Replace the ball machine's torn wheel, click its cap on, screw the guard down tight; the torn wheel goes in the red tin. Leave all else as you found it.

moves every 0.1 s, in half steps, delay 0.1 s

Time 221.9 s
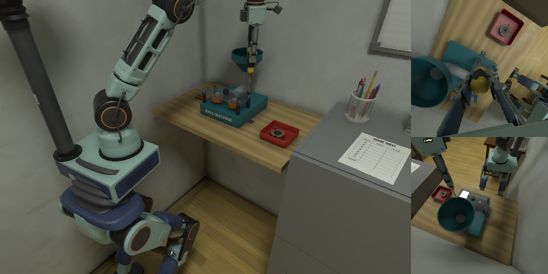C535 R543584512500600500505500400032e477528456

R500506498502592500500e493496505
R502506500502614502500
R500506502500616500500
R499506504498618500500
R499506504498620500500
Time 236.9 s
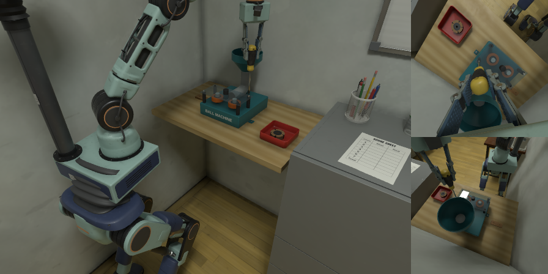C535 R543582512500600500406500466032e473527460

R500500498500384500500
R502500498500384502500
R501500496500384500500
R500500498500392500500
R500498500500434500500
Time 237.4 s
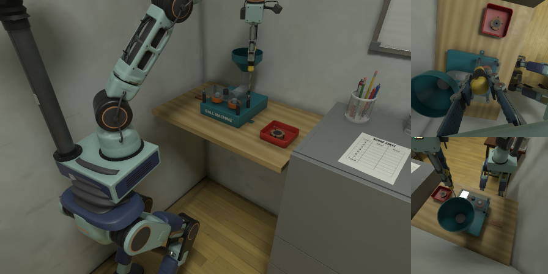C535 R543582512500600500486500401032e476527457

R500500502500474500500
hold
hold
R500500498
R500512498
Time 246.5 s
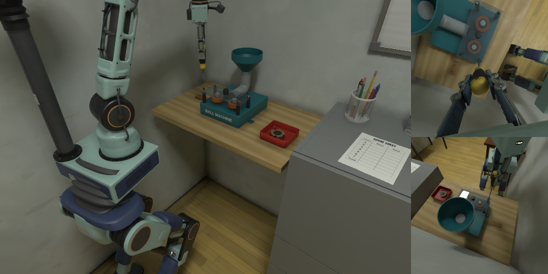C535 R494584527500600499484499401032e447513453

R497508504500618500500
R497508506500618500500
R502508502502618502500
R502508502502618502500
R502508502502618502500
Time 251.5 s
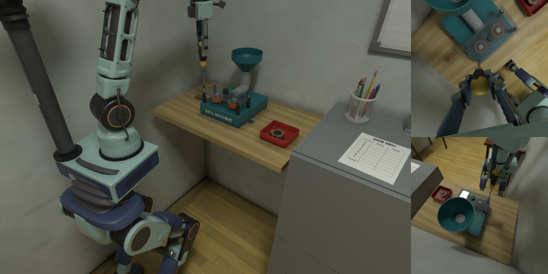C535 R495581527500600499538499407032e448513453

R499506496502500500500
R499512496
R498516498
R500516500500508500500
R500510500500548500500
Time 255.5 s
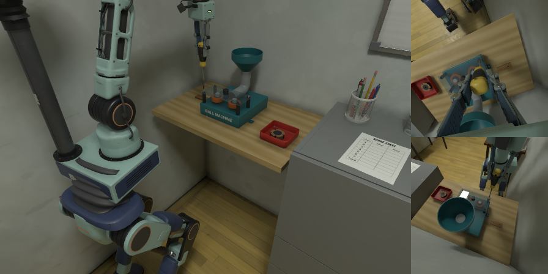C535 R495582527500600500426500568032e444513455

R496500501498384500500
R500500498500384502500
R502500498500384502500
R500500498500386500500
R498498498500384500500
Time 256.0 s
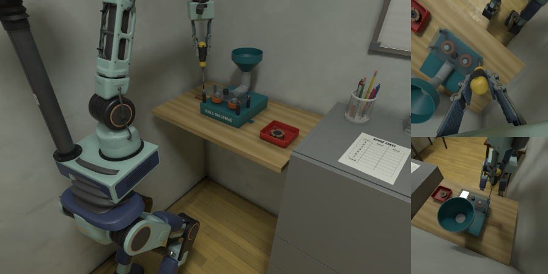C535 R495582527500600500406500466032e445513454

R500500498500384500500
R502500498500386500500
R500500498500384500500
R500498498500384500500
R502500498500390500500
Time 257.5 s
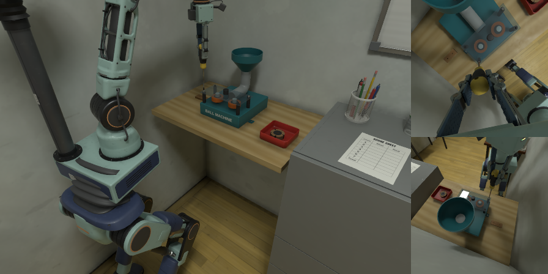C535 R495584526499600500538500407032e448513452

R498508502500592500500
R498508502500612500500
R498508502500618500500
R497508504500618500500
R497508504500618500500
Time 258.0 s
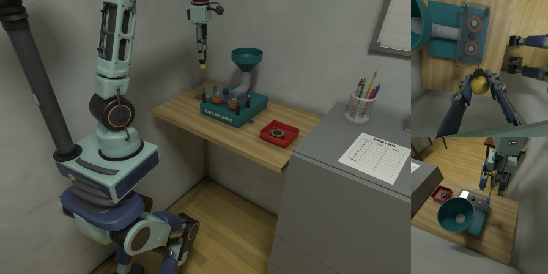C535 R495584526500600500462500408032e446512453

R499508504500618500500
R502508502502618502500
R504508503502618502500
R500508502502618500500
R501508504500618500500
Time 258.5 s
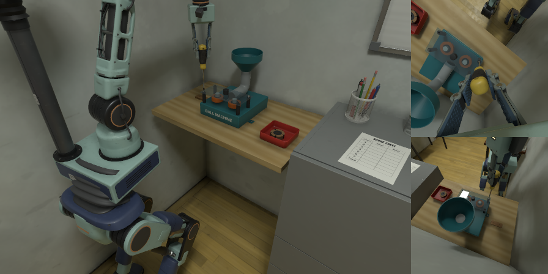C535 R495584527500600500400500490032e445513455

R501508504500618500500
R502508500502618500500
R500508500502620498500
R502508502500618500500
R502508502500618500500
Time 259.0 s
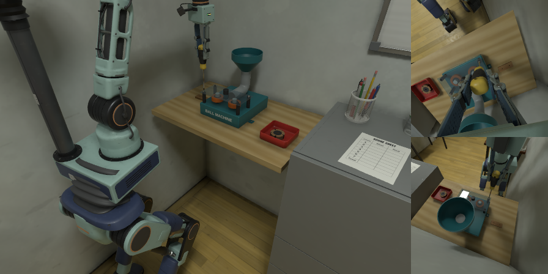C535 R495584527501600500446500584032e443513456

R502508498502616500500
R500508498502616498500
R502508500500618500500
R500508500500620500500
R502508498500616500500
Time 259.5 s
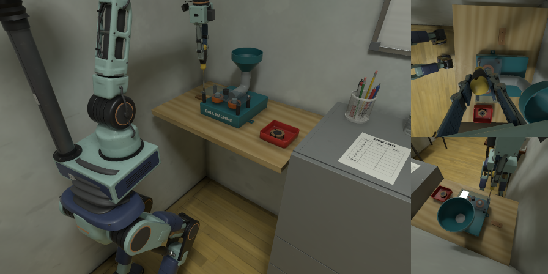C535 R495584527500600500549500587032e442513457

R500506498500610500500
R500494498500570500500
R500482500500518500500
R500482500500458500500
R499492504498410500500
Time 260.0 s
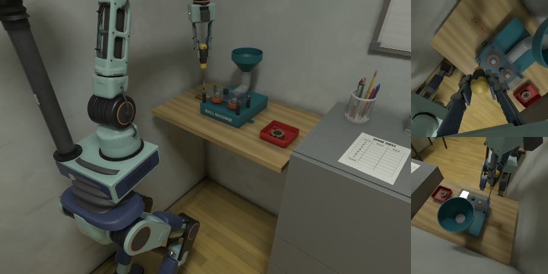C535 R495583527500600500594500533032e441513458

R499500504498388500500
R500500502500384500500
R502500498502384502500
R500498500500384502500
R496500501500382500500
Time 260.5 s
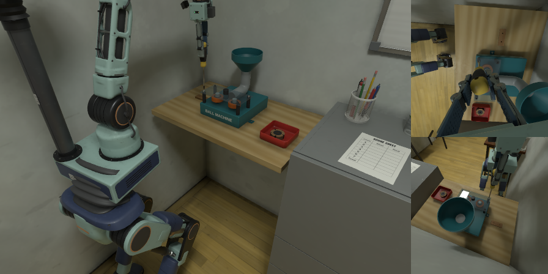C535 R495582527500600500526500597032e442513457

R498500502500384500500
R498500498500384500500
R498500500500384500500
R498500500500384500500
R498500502498384500500
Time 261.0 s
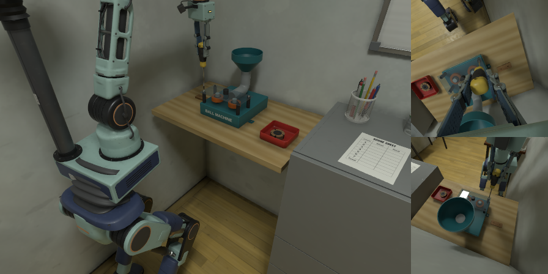C535 R495582527500600501426500567032e443512455

R498500500498382500500
R498500498500384500500
R500500498500384502500
R502500498500384502500
R500500498500384500500
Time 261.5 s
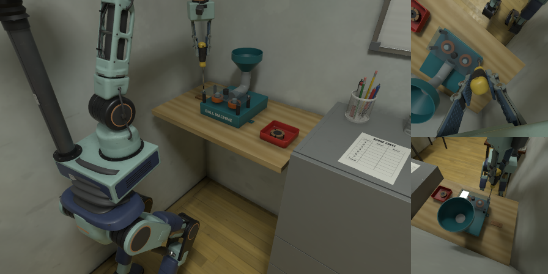C535 R494582527500600500406500466032e445512454

R500498498500384500500
R500498500500382500500
R502500500500382500500
R502500498500384500500e512500490
R500500498500392500500
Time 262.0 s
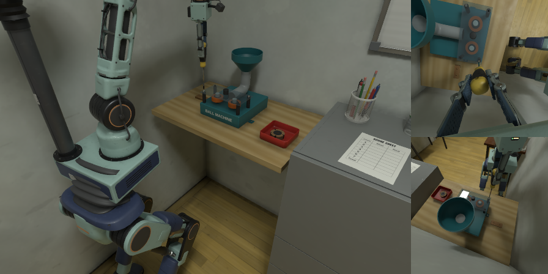C535 R495582527499600500486500401032e446513453

R502500498500434500500
R498500502500476500500
hold
hold
R502504500500500500500
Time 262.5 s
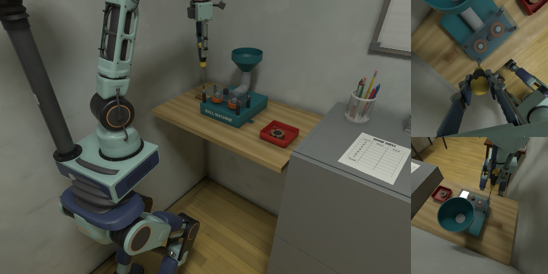C535 R495582527500600500537500407032e448513452

R502510500
R500514500
R500514498502508500500
R500510498502548500500
R500506502500592500500
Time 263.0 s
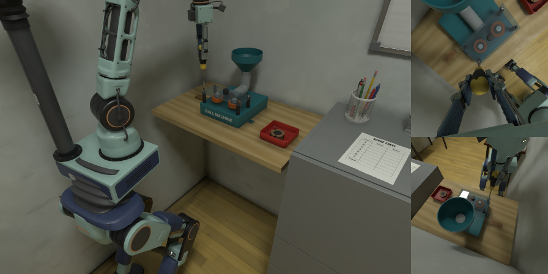C535 R495584527500600500535500406032e448513452

R498506502500612500500
R496506501500616498500
R497506504500620498500
R499506504500618500500
R504506501502618502500
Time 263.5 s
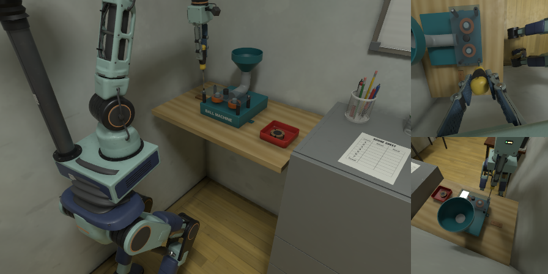C535 R494584527501600500443501418032e446512453

R502506500502618500500
R500506502500618500500
R501508506498616500500
R502508502500618500500
R502508502500616500500
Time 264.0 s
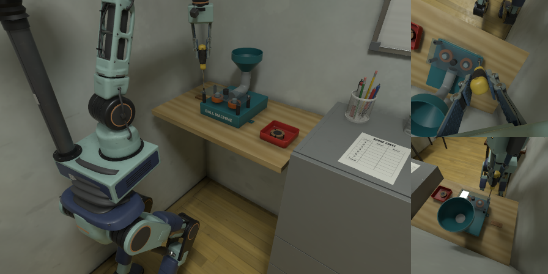C535 R495584527500600500401500513032e445513455

R500508502500618498500
R502508500500618500500
R502508498502620500500
R502508498502618500500
R502508500500616500500
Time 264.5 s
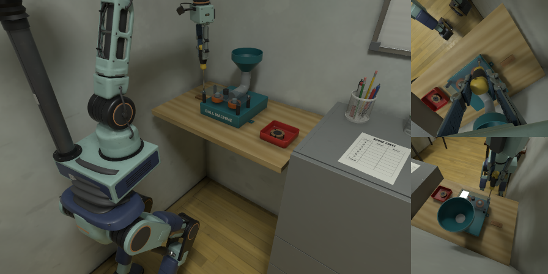C535 R495585527500600500465500594032e443513456

R502508502498618500500
R500508498500618500500
R498508498500618498500
R498508498500618498500
R500506502498610500500
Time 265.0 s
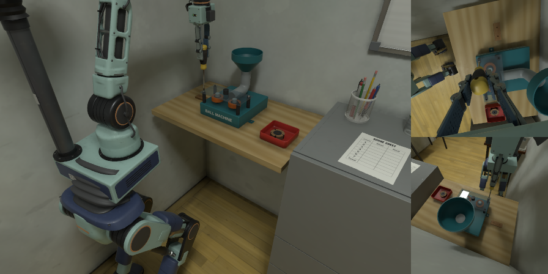C535 R495585527500600500567500575032e442513457

R500494500500570500500
R500482500500518500500
R500482500500456500500
R500492500500410500500
R500500500500388500500
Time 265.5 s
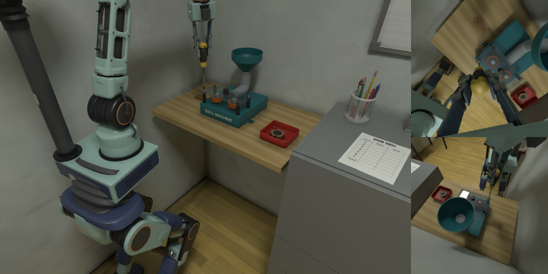C535 R495582527500600500589500545032e441513458

R502500502500384502500
R502500502500384502500
R498500502500386500500
R498498502500384500500
R498498502500384500500
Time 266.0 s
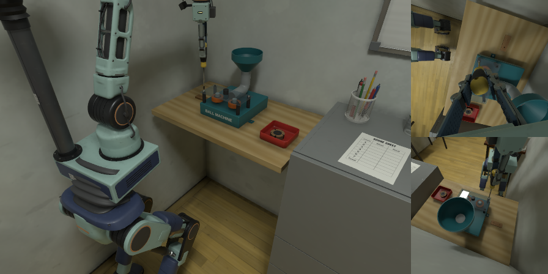C535 R495582527500600500504500600032e443513457

R498502500500382500500
R496500499500382500500
R496498501498384500500
R498500502498384500500
R502500498500382502500
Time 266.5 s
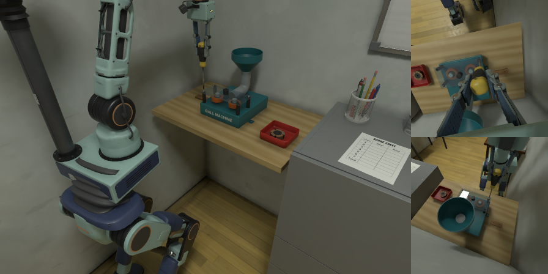C535 R495582527500600500414500551032e444512455

R502500498500384502500
R498500498500386500500
R498500500500384500500
R498498498500384500500
R500500498500382500500
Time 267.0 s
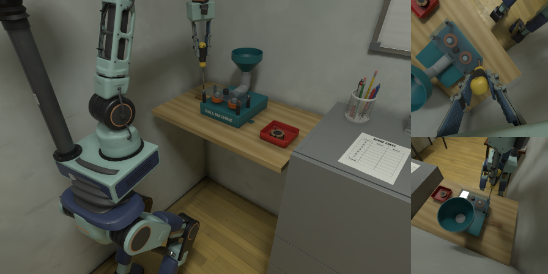C535 R494582527500600500415500447032e445512454

R500500498500384500500
R500500498500384500500
R500500498500384500500
R500498498500392500500
R502498500500432500500
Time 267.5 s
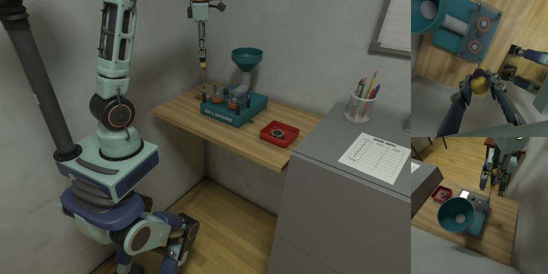C535 R495582526500600500508500400032e446512453

R502500500
R500500500500496500500
hold
R500500500
R500506500
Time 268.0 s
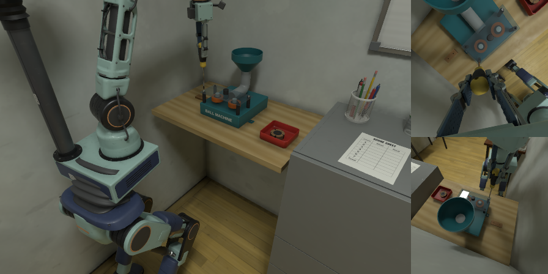C535 R495582526500600500537500407032e447512452

R500510502498500500500
R498514502
R498516500500508500500
R500510498502548500500
R500508502500592500500
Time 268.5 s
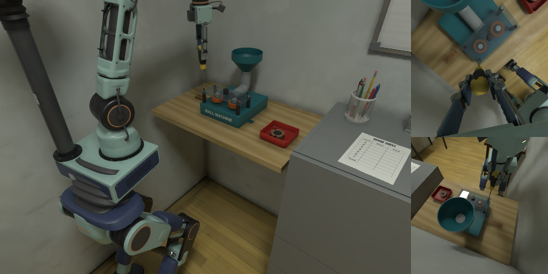C535 R495585526500600500531500405032e447512453

R502508502500612502500
R498508502500616500500
R500508502500616500500
R498508502500618500500
R502508502500618502500
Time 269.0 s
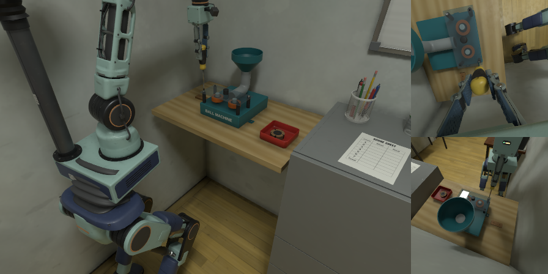C535 R494585527500600500435500424032e445512454

R499508504500620500500
R499508504500618500500
R500508500502616500500
R504508501502618502500
R502508500502616502500
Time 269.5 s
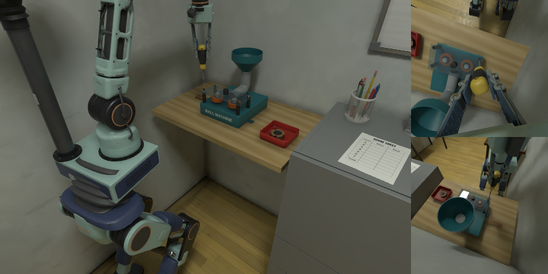C535 R495585527500600500403500523032e444512455

R500508502500618500500
R500508502500618500500
R502508502500618500500
R502508498502618500500
R502508498502618500500
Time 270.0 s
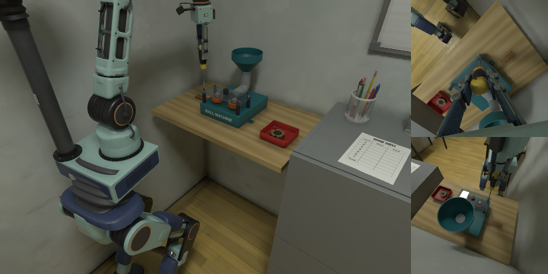C535 R495585527500600500475500597032e443513457

R500508498502618500500
R500508500500618500500
R500508500500618500500
R500508500500618500500
R500506500500612500500
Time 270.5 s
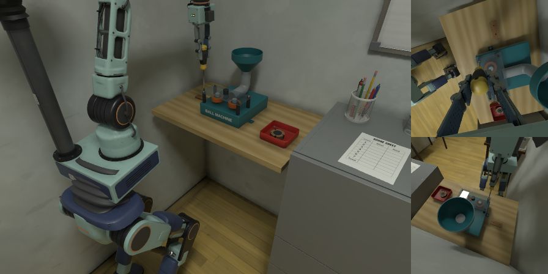C535 R495585527500600500574500568032e441513457

R500494500500572500500
R500482500500518500500
R500482500500456500500
R500492502500408500500
R500500502500388500500
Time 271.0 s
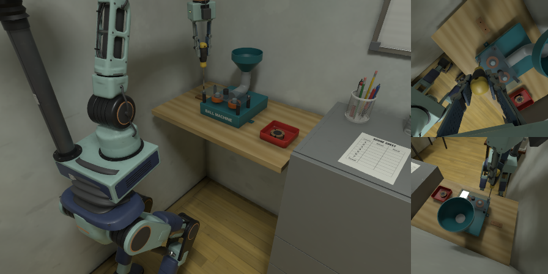C535 R495582527500600500585500553032e440513458

R500500500500386500500
R498498500500386500500
R502500502500384502500
R502500502500382502500
R498500500500384500500
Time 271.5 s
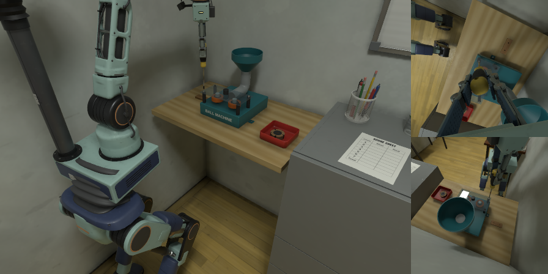C535 R495582527500600500493500600032e442512457

R498500500500384500500
R498500500500384500500
R497500504498384500500
R496498499500384500500
R496500497500384500500
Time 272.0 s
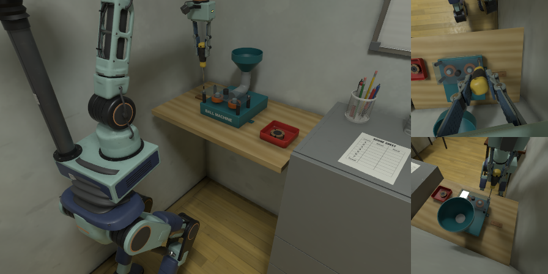C535 R495582527500600500408500540032e443513456

R498500498500384500500
R500500498500386500500e513502494
R500500498500382500500
R500500498500384500500
R500498498500384500500
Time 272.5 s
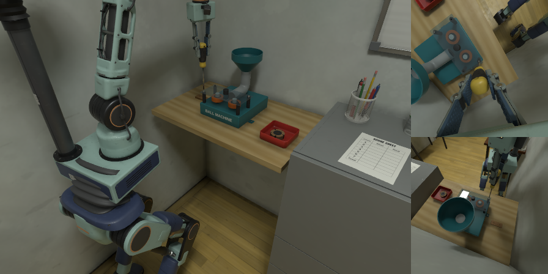C535 R494582527500600500422500438032e445513454

R500500500498384500500
R500500502498386500500
R500500500500382500500
R502498498500390500500
R502498498500432500500
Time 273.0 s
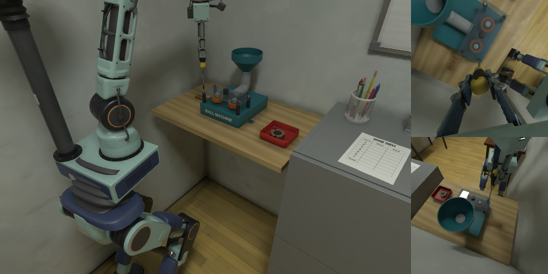C535 R495582527500600500518500402032e447513453

R500500500500476500500
hold
hold
hold
R498510500
R498520500
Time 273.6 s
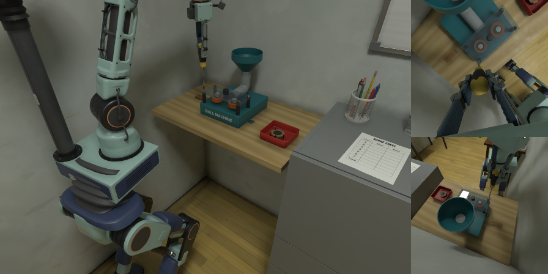C535 R495582526500600500537500407032e447513452

R500520500
R500514500500506500500
R502514502500538502500
R502514502500572502500
R497512504500590500500
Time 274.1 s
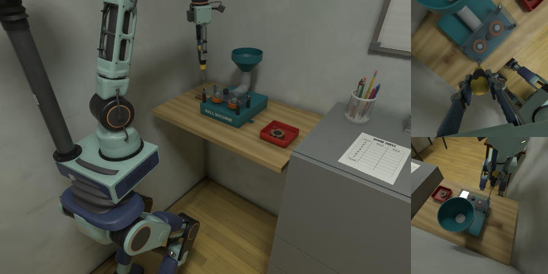C535 R494585526501600500526500404032e447513452

R500512502500594500500
R498510500502594500500
R502510500502594502500
R499512504500592500500
R501512504500594502500
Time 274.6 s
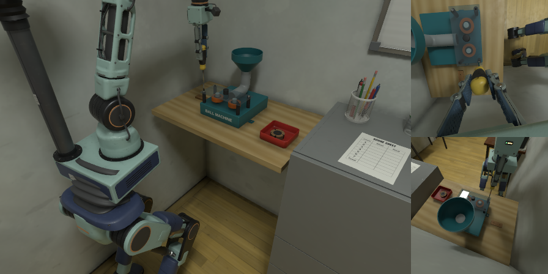C535 R494585526501600501445501417032e445512453

R499512504500594500500
R500512502502596500500
R500512502502594500500
R504512501502594502500
R503512505500594502500
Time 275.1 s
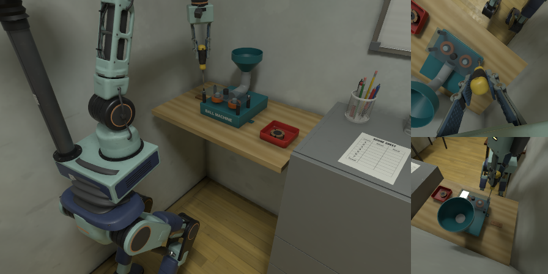C535 R494585527501600500401501488032e444512454

R499512504500594500500
R500512500502594500500
R502512500502592500500
R504512501502574502500
R499512504500550500500
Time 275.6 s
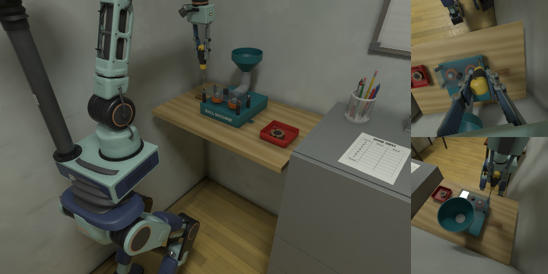C535 R495585527501600500425501566032e443513456

R500500502500484500500
hold
hold
hold
hold
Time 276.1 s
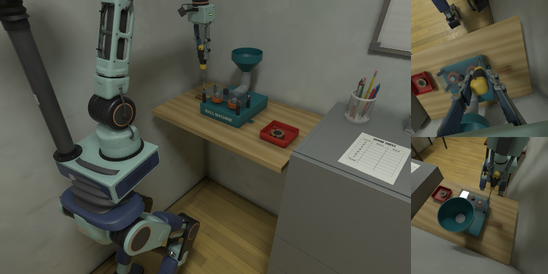C535 R495585527501600500428501569032e443513456

R502502502500508500500
R502506498502524500500
R500510500502538498500
R500512502500544498500
R502512502500546500500
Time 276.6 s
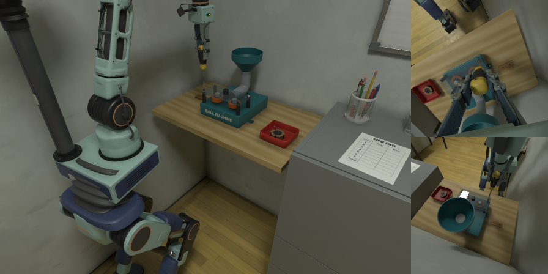C535 R495585527501600500442501582032e443513456

R502512500502548500500
R502512500502544500500
R502512502500534500500
R502512502500526500500
R502500502500500500500
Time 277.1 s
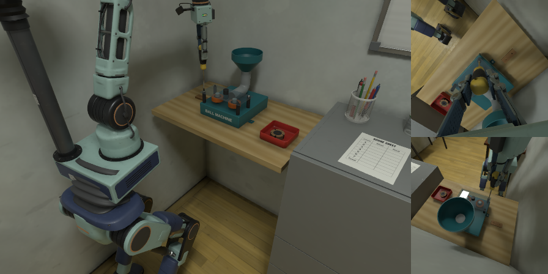C535 R495585528501600499471501596032e443513457

hold
R500500500
hold
hold
R502490500
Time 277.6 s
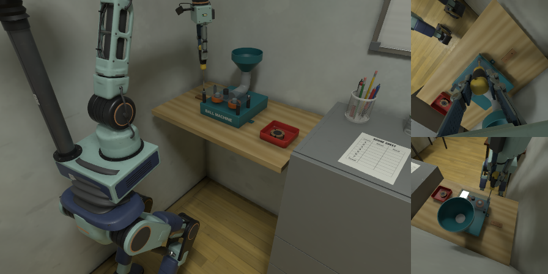C535 R495585528501600499470501595032e443513457

R500478500
R500470500
R498470498500496500500
R501480486500478502500
R496492467500454502500
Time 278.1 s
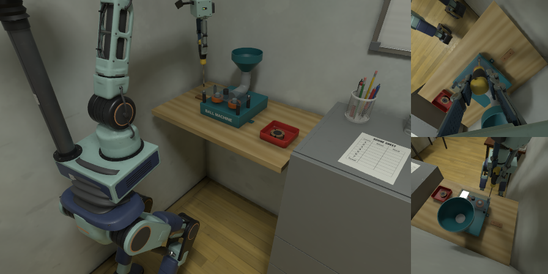C535 R495579527501600499467501594032e443513457

R497498451499430504500
R497498442497412504500
R504502444493404505500
R511504443491400502500
R521508451487402502500
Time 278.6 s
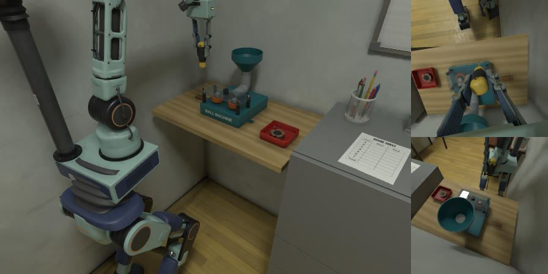C535 R495579514500600497412501548032e440510449

R530512451486400501500
R532520451482400499500
R532524447480404496500
R534532447479416494500
R538544448477430492500
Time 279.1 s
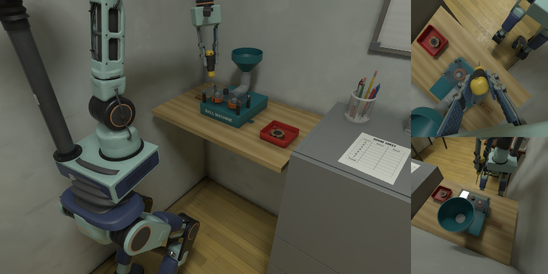C535 R503584500509598485408502460032e438510445

R538556448478450488500
R537562454479466484500
R534568458479474480500
R534570462479478480500
R529566465481482482500
